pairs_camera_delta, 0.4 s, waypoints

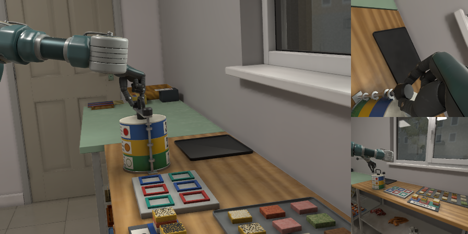R -133 -53 1543, 23 97 0, 78 -18 60, 12, tips 15 28 124, 19 65 125, 7 45 62, -10 43 56, -22 41 51. Base. Camera 1272, -7 -98 -18

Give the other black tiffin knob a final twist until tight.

position x=-1 y=+0 z=+0 rotation rx=-0.3 ry=+0.5 rz=+0.2 grip=+2 thumb thumb_x=+0 thumb_y=-1 thumb_z=+0 index index_x=+0 index_y=+1 index_z=+0 middle middle_x=+0 middle_y=+0 middle_z=+0 ring ring_x=+0 ring_y=+0 ring_z=+0 little little_x=+1 little_y=-1 little_z=+0 | base forward=+0 left=+0 turn_left=+0.0
